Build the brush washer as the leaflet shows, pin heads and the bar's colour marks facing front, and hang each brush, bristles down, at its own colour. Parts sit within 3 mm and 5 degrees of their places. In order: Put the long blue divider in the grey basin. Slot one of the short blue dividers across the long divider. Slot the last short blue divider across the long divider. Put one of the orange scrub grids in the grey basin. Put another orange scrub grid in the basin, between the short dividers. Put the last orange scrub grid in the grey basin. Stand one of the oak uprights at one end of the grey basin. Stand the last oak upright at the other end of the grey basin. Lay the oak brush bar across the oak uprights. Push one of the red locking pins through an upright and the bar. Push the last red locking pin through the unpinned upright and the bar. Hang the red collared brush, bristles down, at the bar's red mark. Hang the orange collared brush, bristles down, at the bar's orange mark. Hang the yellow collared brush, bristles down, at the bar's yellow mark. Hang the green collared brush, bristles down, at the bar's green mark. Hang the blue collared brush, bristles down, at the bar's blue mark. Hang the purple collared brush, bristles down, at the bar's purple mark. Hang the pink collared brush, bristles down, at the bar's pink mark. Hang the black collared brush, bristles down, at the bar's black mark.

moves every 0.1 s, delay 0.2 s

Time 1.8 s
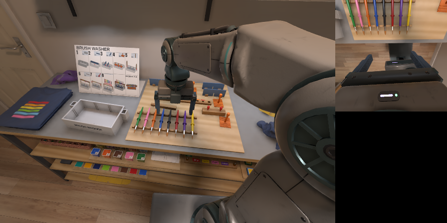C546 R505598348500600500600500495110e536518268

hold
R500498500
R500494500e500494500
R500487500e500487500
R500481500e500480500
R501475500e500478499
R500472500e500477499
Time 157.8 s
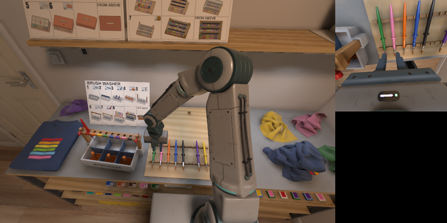C546 R486672350501599486600498492026e534545331

R523518526481499502500e527550532
R518515523485499502500
R513511516489499501500
R506505508494500500500
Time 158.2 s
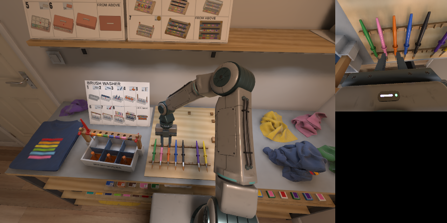C546 R496678359497593463600500493029e548563345

hold
R500500500500500500500
hold
hold
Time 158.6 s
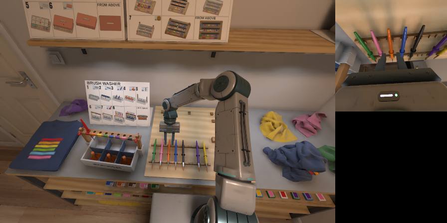C546 R500682365497587450600500494029e551572350

R500509498
R500519495
R499523494
R499521494
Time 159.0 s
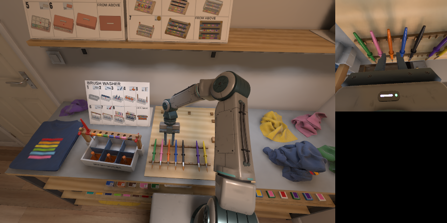C546 R500684364497587450600500494029e551572350

R499518495
R500516495
R501509498
hold
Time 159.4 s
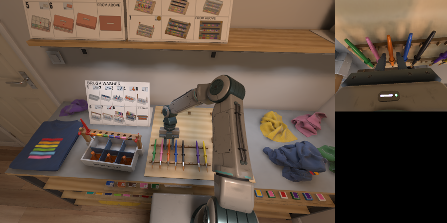C546 R500692362497587450600500494029e549577352

R500500500
R500500500500500500471
hold
hold
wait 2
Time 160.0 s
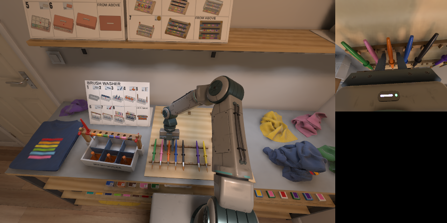C546 R500694361497587450600500494029e549578353

hold
hold
hold
R498484500501500500500
R495468499503500500500e502474488
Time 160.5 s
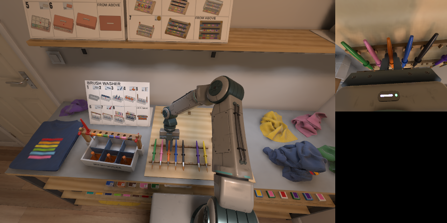C546 R500694361497587450600500494011e549578353

R486455497509500499500e496458480
R477453495513501498500
R469452494517501497500
R467453494518501497500
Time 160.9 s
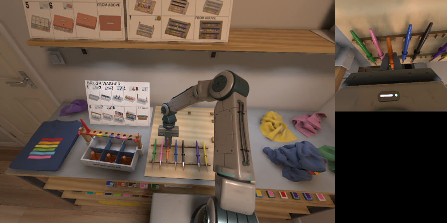C546 R498683361497589455600500494011e549569349

R467453494519500498500
R467452495518500498500
R465453495519501498500e475461456
R463454495519501498500e475467456
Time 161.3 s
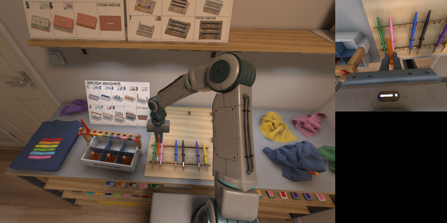C546 R485665359500598478600498492011e539548334

R462456497520501498500e474473458
R460458499520501498500e473479462
R458462501521501498500e473486468
R456465503521500498500
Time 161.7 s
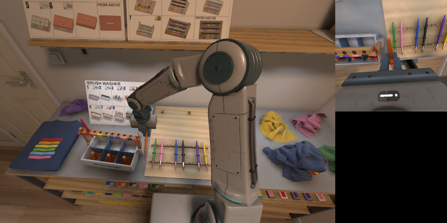C546 R473648357502600501600498491011e528534317

R454469506521500498500
R453471507521501498500
R451476509521501498500
R449479510521501498500
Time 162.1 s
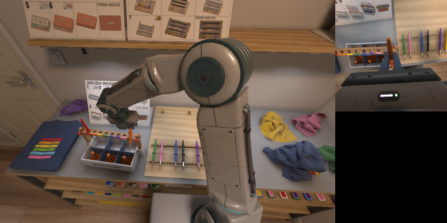C546 R456633357505596529599498490011e518530306

R447482512521500498500
R446484513521500498500
R446486513522500498500e455525502
R446487513522500499500
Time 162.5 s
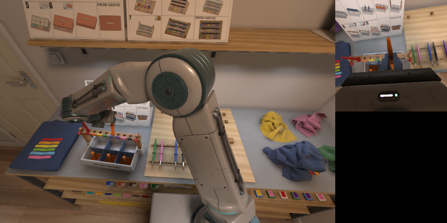C546 R433623361509581557599498487011e503534304

R447493513521500499500
R450499512520500498500
R465511508514500498500
R481518505508500499500
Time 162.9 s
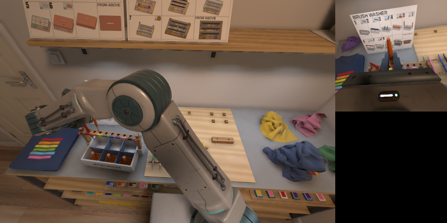C546 R411618366511562578599500486011e484546304

R496515503
hold
hold
hold
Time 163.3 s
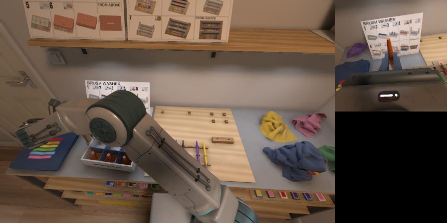C546 R402623369512550586599501486011e473556304

hold
hold
R500508500
R500517500
R500526501
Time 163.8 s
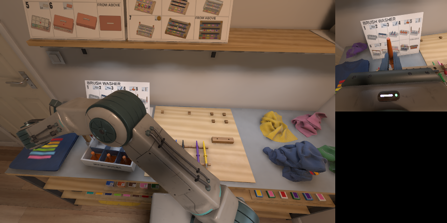C546 R402623369512550586599501486011e473556304

R500529500
R501530500
R501530500
R500530500e493515507
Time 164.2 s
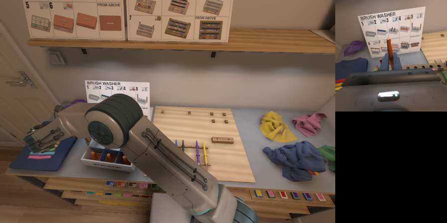C546 R402632369512550586599501486011e470559305

R500529500
R500524500
R500518500
R501510500
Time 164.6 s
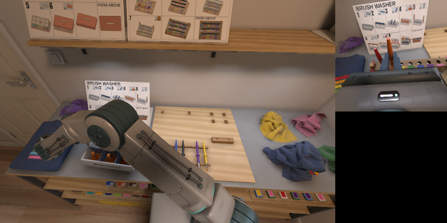C546 R402644369512550586599500486011e467566307

hold
hold
hold
hold
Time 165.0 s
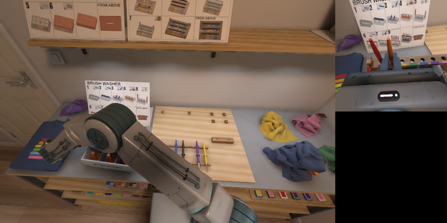C546 R402649369512550586599501486011e466568307

R500499500500500500515
hold
hold
hold
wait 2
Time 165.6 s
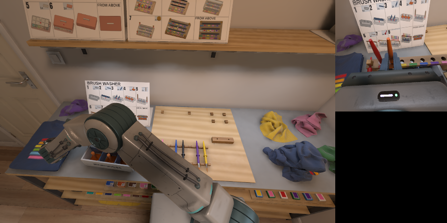C546 R402649369512551585599501486011e466568307

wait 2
R500492486
R503485473498500501500
R520483469493500501500
R541489477488500501500
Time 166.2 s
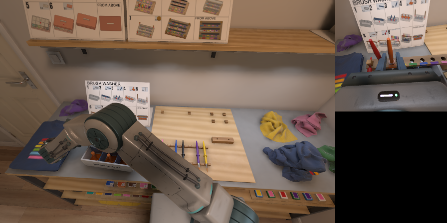C546 R402648368512551585599500486026e466567307

R556495486485500501500
R560499490484500501500
R561500492484500501500e551463506
R561500493483500501500e552466504
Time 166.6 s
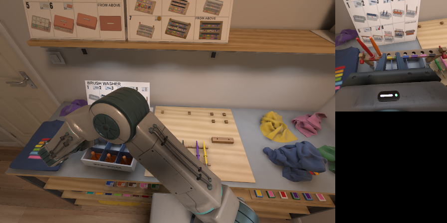C546 R415643358510561578599500487026e477552305

R562500493483500501500e552469500
R562501493483500501500
R562504493483500501500
R561506495482500501500
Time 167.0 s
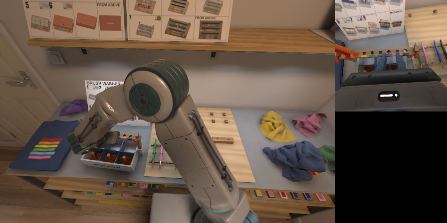C546 R438643355509577563599499487026e497538306

R561509497482500501500
R560511499482500502500
R560514500482500502500
R559516501482500502500
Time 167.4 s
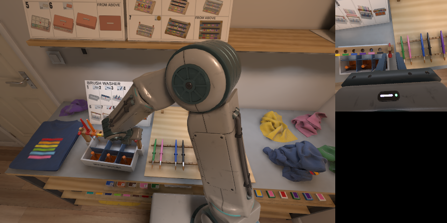C546 R463645353507590544599498488026e515529303

R558519502483499501500e538503517
R557520503483499501500
R556521504482499502500
R555521504482500502500
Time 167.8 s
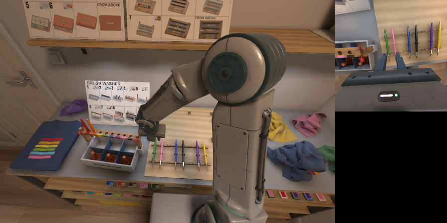C546 R483650353505597524599498489026e530528305

R555523505483499502500
R555524506483499502500
R554525506483499502500e547530529
R553525507483499501500e546533528
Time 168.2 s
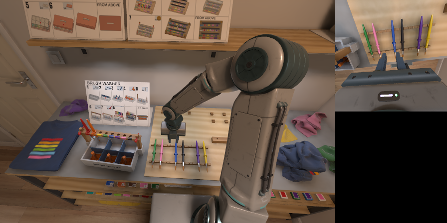C546 R508660355502600498600498491026e547533316

R553525507483499501500
R553526508483499502503
R551527509484500502500
R549526509485500502500
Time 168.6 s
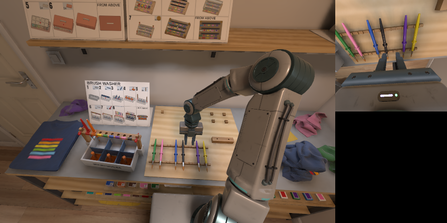C546 R527668357500597477600499493026e565546327

R540521507487500501500
R529515505490499501500
R515508502
R505503501
